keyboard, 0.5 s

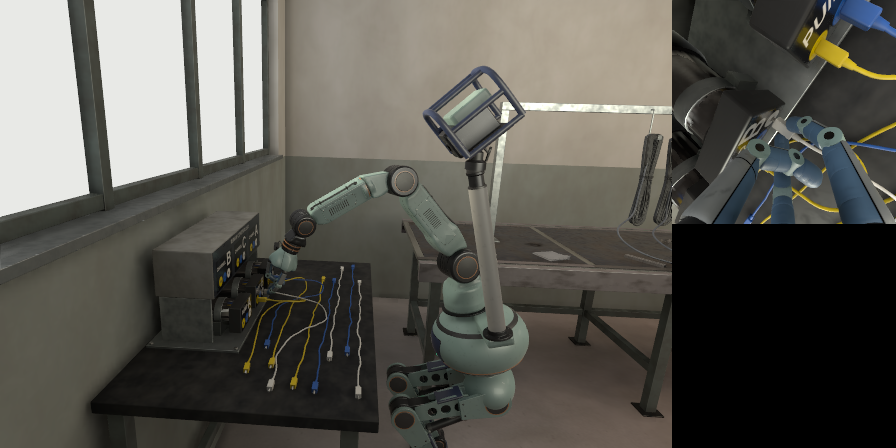R -204 544 1289, -43 90 2, 90 43 -4, 20, tips 0 29 102, 13 4 149, -12 4 149. Base. Camera 599, 1 24 97, 100 -3 0

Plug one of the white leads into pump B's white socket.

> z10 index 2 3 -1 middle -4 3 -1
